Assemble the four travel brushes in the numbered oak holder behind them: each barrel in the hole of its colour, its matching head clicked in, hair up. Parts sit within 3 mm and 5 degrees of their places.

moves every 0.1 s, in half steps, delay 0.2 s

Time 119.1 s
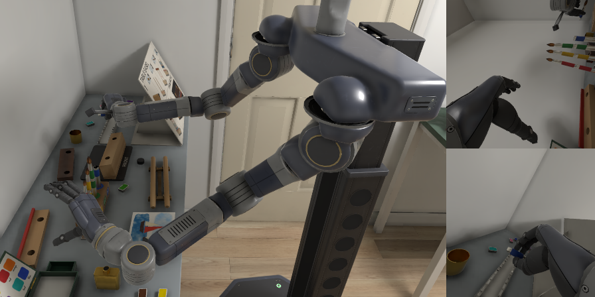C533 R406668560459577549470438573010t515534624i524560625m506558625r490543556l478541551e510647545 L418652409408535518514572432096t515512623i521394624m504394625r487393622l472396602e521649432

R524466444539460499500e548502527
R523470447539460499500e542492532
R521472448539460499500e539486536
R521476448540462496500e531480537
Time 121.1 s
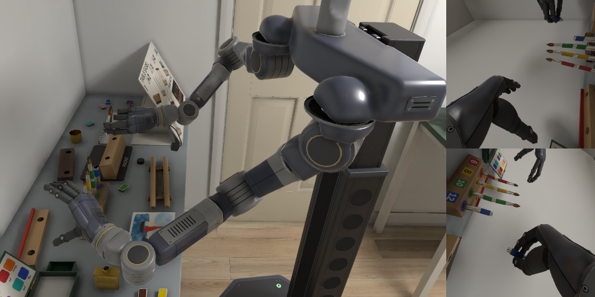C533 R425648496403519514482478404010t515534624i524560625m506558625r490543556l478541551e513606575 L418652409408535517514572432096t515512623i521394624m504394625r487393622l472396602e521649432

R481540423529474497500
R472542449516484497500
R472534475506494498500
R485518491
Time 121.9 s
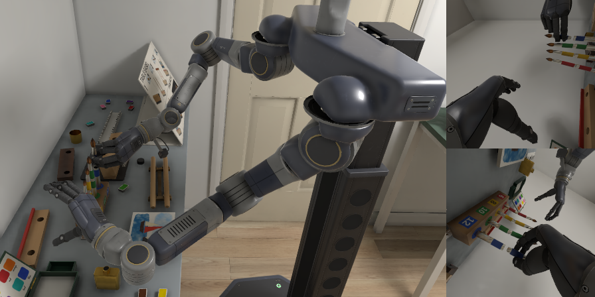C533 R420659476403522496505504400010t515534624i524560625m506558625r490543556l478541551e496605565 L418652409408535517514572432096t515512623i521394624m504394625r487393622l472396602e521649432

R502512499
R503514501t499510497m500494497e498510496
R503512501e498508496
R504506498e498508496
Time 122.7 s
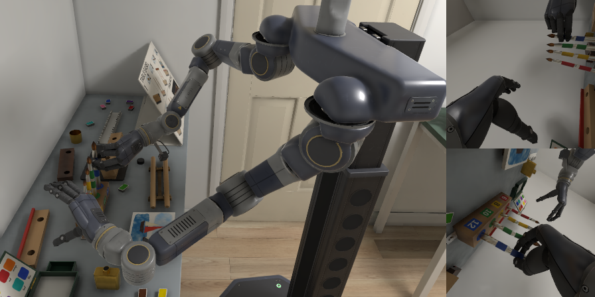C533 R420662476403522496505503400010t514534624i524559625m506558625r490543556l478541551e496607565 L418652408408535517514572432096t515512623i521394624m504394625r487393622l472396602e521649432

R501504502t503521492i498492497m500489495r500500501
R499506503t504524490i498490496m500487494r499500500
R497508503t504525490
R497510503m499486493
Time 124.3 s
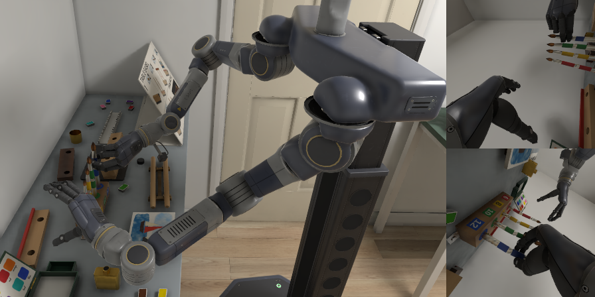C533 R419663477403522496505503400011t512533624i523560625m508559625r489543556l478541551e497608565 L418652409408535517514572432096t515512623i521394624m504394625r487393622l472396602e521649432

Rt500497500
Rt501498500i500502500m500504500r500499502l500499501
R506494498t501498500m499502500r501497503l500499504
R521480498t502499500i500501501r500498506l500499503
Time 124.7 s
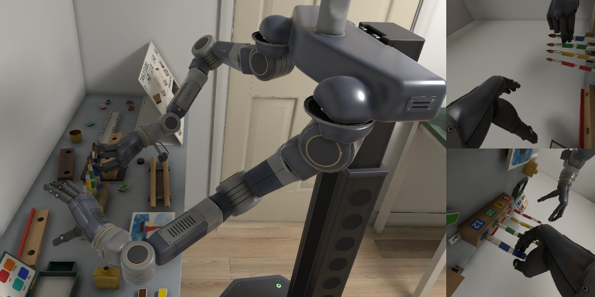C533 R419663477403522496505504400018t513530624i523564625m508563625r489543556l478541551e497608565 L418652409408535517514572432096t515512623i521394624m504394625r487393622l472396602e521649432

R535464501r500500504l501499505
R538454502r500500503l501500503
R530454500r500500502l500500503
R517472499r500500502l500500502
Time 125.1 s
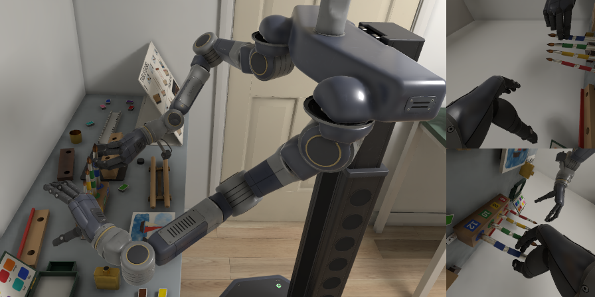C533 R424658477403522496505504400021t515529624i523565626m507565625r490541561l478540555e499603568 L418652409408535517514572432096t515512623i521394624m504394625r487393622l472396602e521649432

R506490498r500500502
Rr500500502l501500501
Rr500500502l501500501
hold
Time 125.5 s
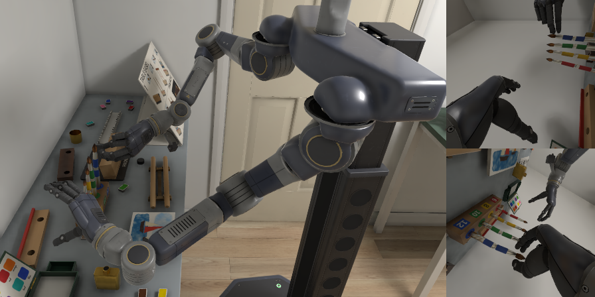C533 R427653477403522496505504400021t515529624i523565626m507565625r490541564l478540558e499600569 L418652409408535517514572432096t515512623i521394624m504394625r487393622l472396602e521649432

Rr500499501
Rl500499501
R502500499
hold
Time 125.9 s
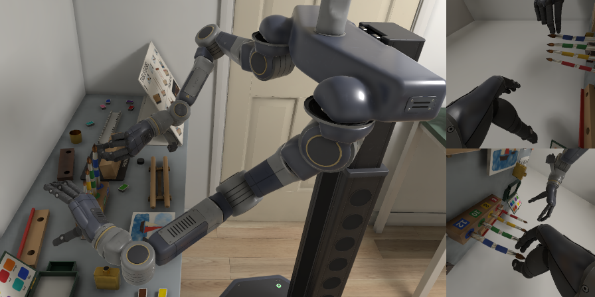C533 R427653477403522496505504400021t515529624i523565626m507565625r490540566l479539559e499600569 L418652409408535517514572432096t515512623i521394624m504394625r487393622l472396602e521649432

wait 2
Rt500498500i500502500m499500500
Rt500490502i499512502m499492494
Rt500476502i497527502m498481477
Rt500466500i496535499m499479461
Rt501469497i495528496m500488463
Ri495516496m500497474
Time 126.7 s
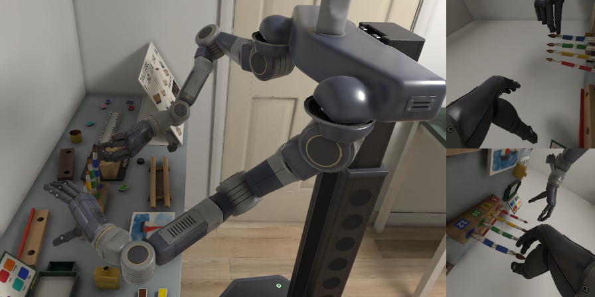C533 R427653477403522496505504400038t515514626i522584628m506551611r490540566l478539560e499600569 L418652409408535517514572432096t515512623i521394624m504394625r487393622l472396602e521649432

Ri496505498m501499489
Rm501499494
Rm501500496
Rt500499500
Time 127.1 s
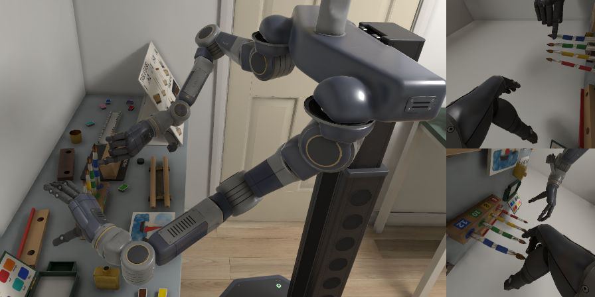C533 R427653477403522496505504400070t515489623i516605624m506543578r490540566l478539560e499600569 L418652409408535517514572432096t515512623i521394624m504394625r487393622l472396602e521649432

hold
R502498499498502501500t500510501i500496501
R503494497494510500500t500516501i500489502
R502488495490518498500t500513501i500489501
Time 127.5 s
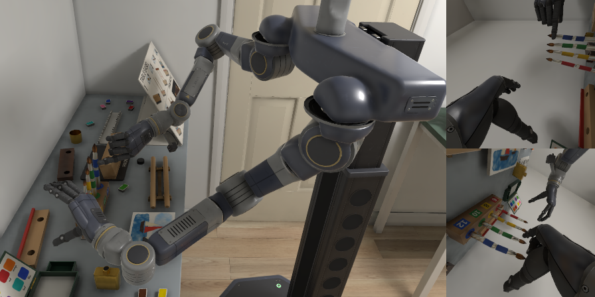C533 R427653477403522496505504400072t515487623i515605624m506543574r490540566l478539560e499600569 L418652409408535517514572432096t515512623i521394624m504394625r487393622l472396602e521649432

R501484493485524495500t500509497i500487496e480510483
R500484494481530495500t500510491i499489491e478520479
R498484494479536491500t500513483i500487483
R498484494478538490500i501489486
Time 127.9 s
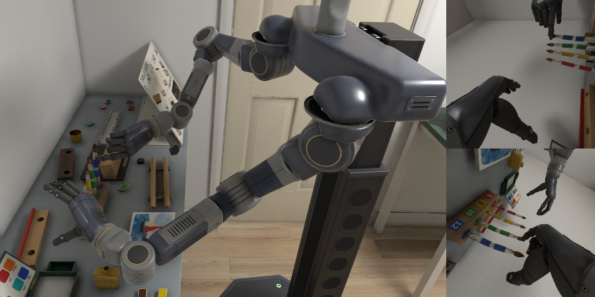C533 R427651477403524506493496400050t516503624i516592625m506543574r490540566l478539560e497602567 L418652409408535517514572432096t515512623i521394624m504394625r487393622l472396602e521649432

R498486494477538486500t501510490i502490491
R496484495476536484500t501510496i502490497
R496484495475534482500t501510499i501489500
R494484496475532478500t501509500i500495500e477520466
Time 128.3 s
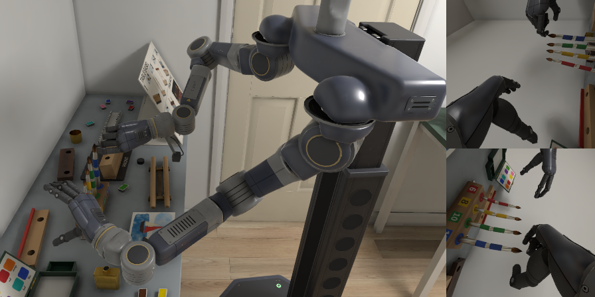C533 R426649477410535528464481409028t516516608i516576608m506543574r490540566l478539560e492609561 L418652409408535517514572432096t515512623i521394624m504394625r487393622l472396602e521649432

R492484497476530473500i500496500e476510469
R492484497475528471500t500498499i501497498m500500499l501500499e481512471
R493486499474526470500t499497500i500498500m499500500l501500500e484506478
R493486499474522470500t500500499m500501500
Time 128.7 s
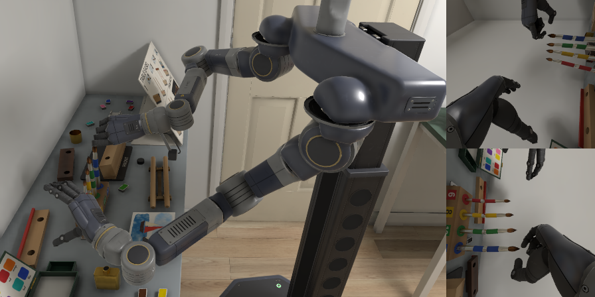C533 R424646477430559540437473427012t518528607i517567608m506543574r490540566l478539560e487615553 L418652408408535517514572432096t515512623i521394624m504394625r487393622l472396602e521649432

R491486499475516467500t500503500m500500501
R490486502474512463500t501503499i501496499m500500499
R488486503472510464500t501508497i502491496m500500497r500500498l500500498
R490486502472506464500t500501500i500501500m500500501r500501500l500501500
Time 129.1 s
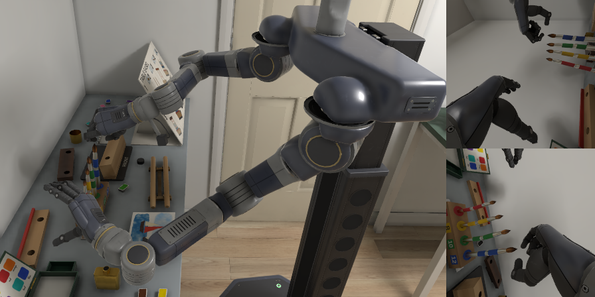C533 R423645477450579537422478442012t517527606i517566608m506544574r490540566l479539559e485615551 L418652408408535517514572432096t515512623i521394624m504394625r487393622l472396602e521649432

R490486502474502463500i499503501m500500501
R488488503474498463500m500500502r500500501l500500501
R488490503473496468500t500498501e502496504
R488492503476494473500e501498502
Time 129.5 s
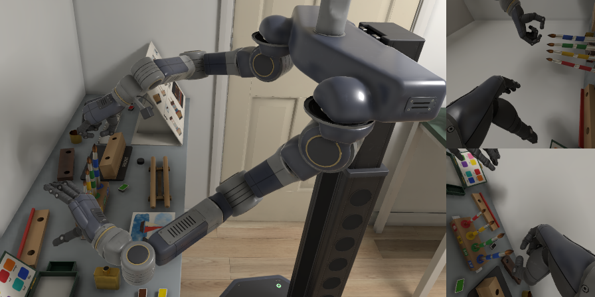C533 R421642477477595520414490449008t518531605i518564607m506543574r490540565l479539559e485614551 L418652408408535517514572432096t515512623i521394624m504394625r487393622l472396602e521649432

R489500500481494480500e498502496
R493508499489496489500
R501520493503498501500
R511532489511500511500
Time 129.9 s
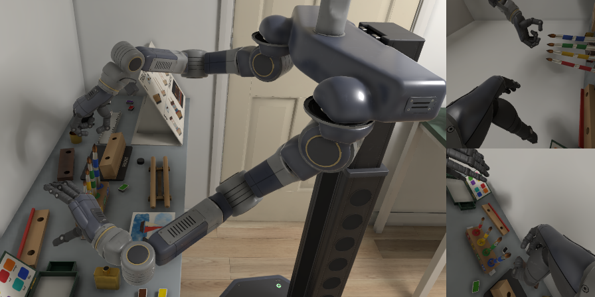C533 R418642477498600501415499447010t517529606i518565608m506543574r490540566l479539559e486614551 L418652409408535517514572432096t515512623i521394624m504394625r487393622l472396602e521649432

R511546489509500511500
R507552495505500507500
R503546501
R501534502
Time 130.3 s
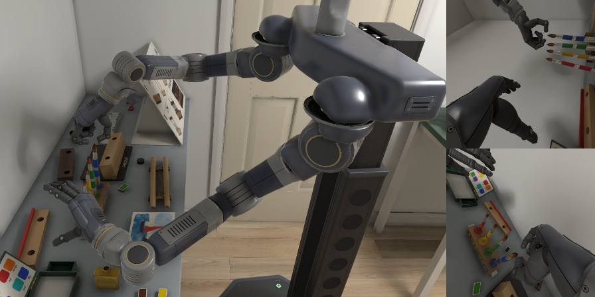C533 R419650476493600506416497446010t517529606i518565608m506543574r490540566l479539559e487619551 L418652408408535517514572432096t515512623i521394624m504394625r487393622l472396602e521649432

R500516500
R502504499
hold
hold
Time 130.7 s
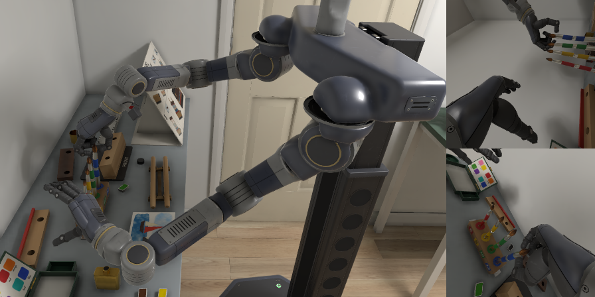C533 R419657476492599507416497446010t517529606i518565608m506543574r490540566l479539559e488622550 L418652409408535517514572432096t515512623i521394624m504394625r487393622l472396602e521649432

hold
R500496500497500499500t500504500i500496500
Rt500505500i501495500
hold
Ri501495500
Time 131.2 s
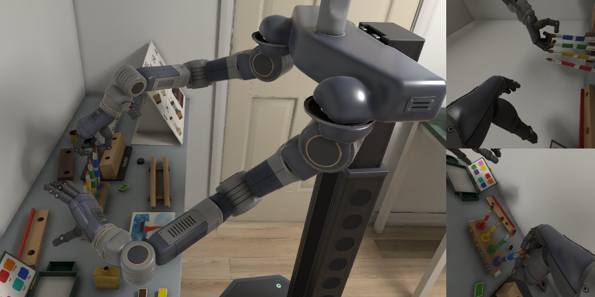C533 R419656476493600506416497446008t517530606i518563608m506543574r490540566l479539559e489622550 L418652408408535517514572432096t515512623i521394624m504394625r487393622l472396602e521649432

Ri500495500
Rt500501500i500495500
Rt500502500i500495500
Rt501502498i501497498
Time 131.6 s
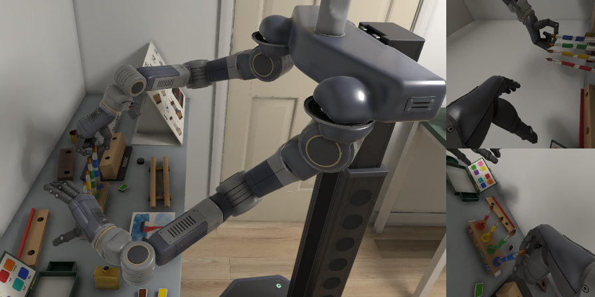C533 R419656476493600506416497446002t517534606i518558608m506543574r490540566l479539559e489622550 L418652408408535517514572432096t515512623i521394624m504394625r487393622l472396602e521649432

Rt501511493i502489493m500500497r500501498l500500498
Rt502519488i504483487r500500497l501500497
R503500501498500501500t503521487i505481486m500500497
R498498505489498500500t503523486i505479485m500500497r500500497l501501497
R494498507482498499500m500500497r500500497e518512512
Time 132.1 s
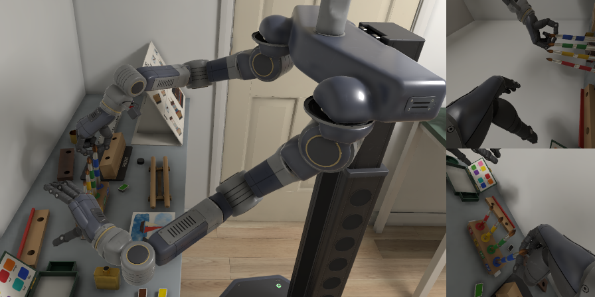C533 R419656476493600506416497446000t518534606i519556608m506544572r490540564l479539558e489622550 L418652408408535517514572432096t515512623i521394624m504394625r487393622l472396602e521649432

R495506504487500499500m500500497l500500498e512508508
R500516500i505479483m500500497r500500497l500500498
R502526499501500497500
R502532499m500500497r500501497l500501498
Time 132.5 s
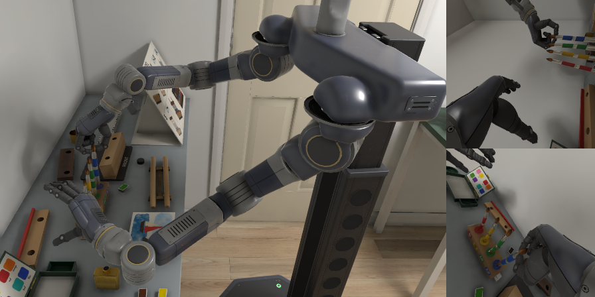C533 R417656477492600496416491446000t518535606i518556609m506544568r490540561l479540555e492624552 L418652409408535517514572432096t515512623i521394624m504394625r487393622l472396602e521649432

R499530498506500493500
R497524499509500490500i505478484m500500497r500501498l500501498
R497524499508500488500
R498524496508500488500
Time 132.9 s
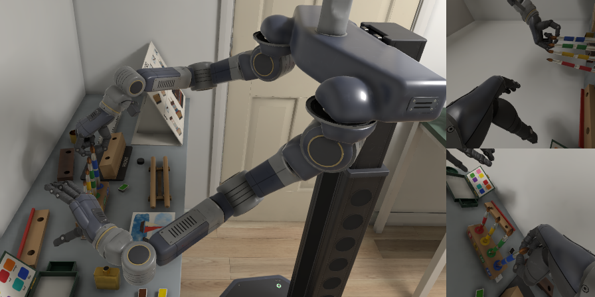C533 R417658476494600496416493446000t518535605i519557608m506544565r490541558l479540553e491624552 L418652408408534517514572432096t515512623i521394624m504394625r487393622l472396602e521649431

R499524498508500488500m500501499r499501499l500501499
R501524497508500488500
hold
Rm500501500r500502499
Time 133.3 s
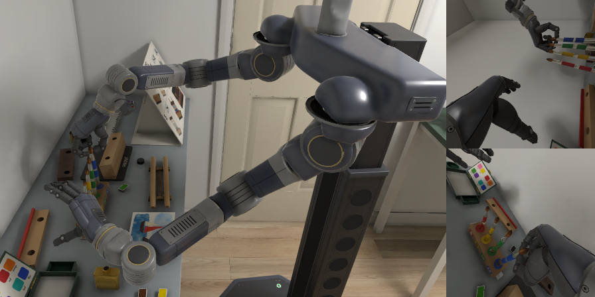C533 R416658476501600500416501446000t518535605i519557608m506544563r490541557l478541551e487621549 L418652408408535517514572432096t515512623i521394624m504394625r487393622l472396602e520649431

hold
hold
R508518503500500500500
R509512507495500504500
R510506509494500507500
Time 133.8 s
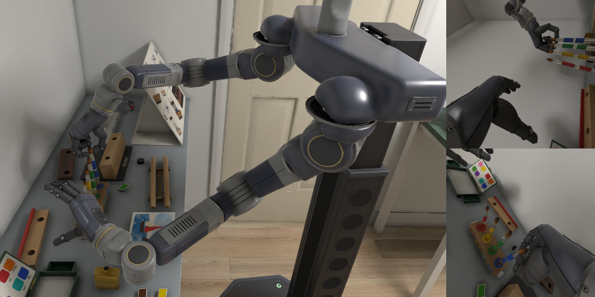C533 R416658476503600502416504446001t518535605i519557607m506545563r490543556l478542551e486620548 L418652408408534517514572432096t515512623i521394624m504394625r487393622l472396602e520649432

R512502508494500507500t502517491i504483490
R509502505495500504500t500506497i501494497
R505502502t500499500i500501500
Rt500497500i500502500
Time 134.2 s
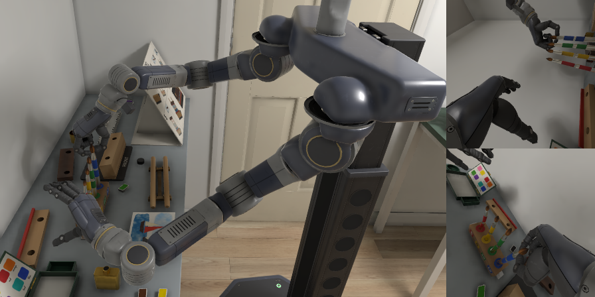C533 R417658477498600496416496446001t518535606i518556608m506545563r490543555l478542550e491624552 L418652409408535517514572432096t515512623i521394624m504394625r487393622l472396602e521649432

Rt500496501i499504499
Rt500495501i499505499
Rt500496500i499507500m500499505r500498504l500498504
Rm500498507l500499503
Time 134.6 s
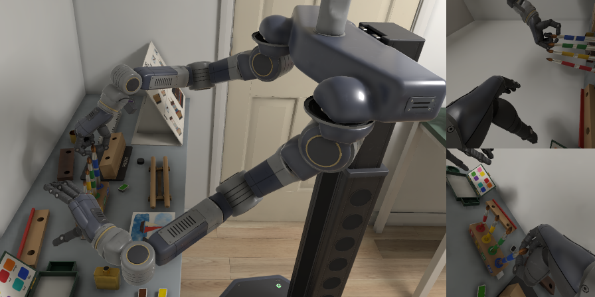C533 R417658477498600496416496446004t518533606i518558608m506545563r490543555l478542550e491624552 L418652408408535517514572432096t515512623i521394624m504394625r487393622l472396602e521649432

Rm500498507r500498507l501498506
Rm500500506l501499502
R502496499m500500505r500500502l501498503
R502480499r500500502l501499503
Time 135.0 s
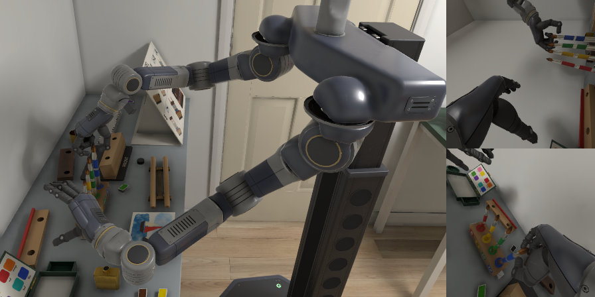C533 R418658477498600496416496446010t518529606i517565608m506543570r490541561l478540555e491624552 L418652409408535517514572432096t515512623i521394624m504394625r487393622l472396602e521649432

R502464495r500500502
R504456483504500500500e475468491
R506456467511500500500r500500502e462458481
R507474449514500498500l500501501e453460461
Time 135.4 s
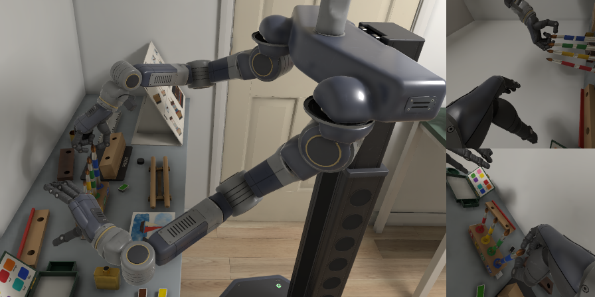C533 R417654477498600496416496446010t518529606i517565608m506543574r490541564l479538558e490622552 L418652409408535517514572432096t515512623i521394624m504394625r487393622l472396602e521649432

R507498439519500499500r500499501
R505524450517500499500
R504542468511500500500
R504542488
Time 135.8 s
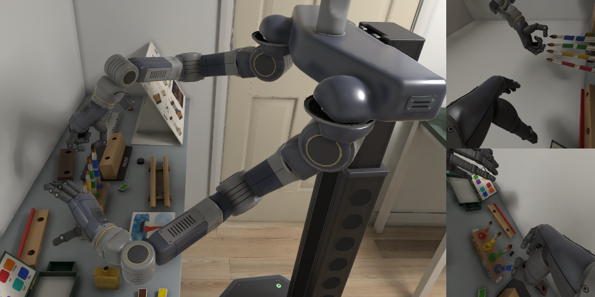C533 R418650466499600509416504446010t518529606i517565608m506543574r490540566l479539559e479614542 L418652408408535517514572432096t515512623i521394624m504394625r487393622l472396602e521649432

R504532498
R503518503
hold
hold
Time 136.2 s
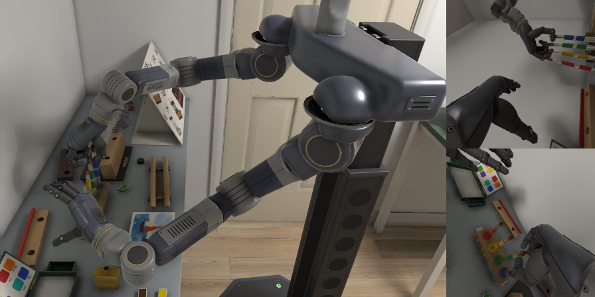C533 R419657464499599512416506446010t518529606i517565608m506543574r490540566l479539560e479617540 L418652408408535517514572432096t515512623i521394624m504394625r487393622l472396602e521649432

hold
R500498500498500501500
R500498500t500504501i501496500
R500498500498502501500t500505500i501495500
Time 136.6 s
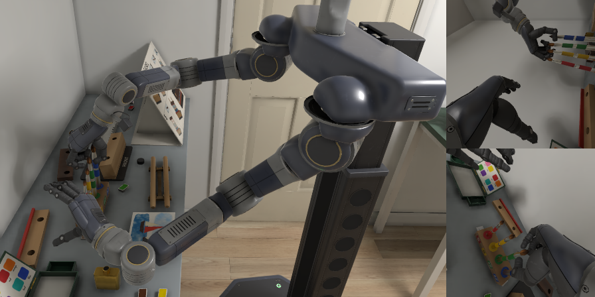C533 R418658464499599511416505446010t518529606i517565608m506543574r490540566l479539560e480617540 L418652408408535517514572432096t515512623i521394624m504394625r487393622l472396602e521649432

Ri501495500
Ri500495500
Ri500495500
Rt499501500i500495500
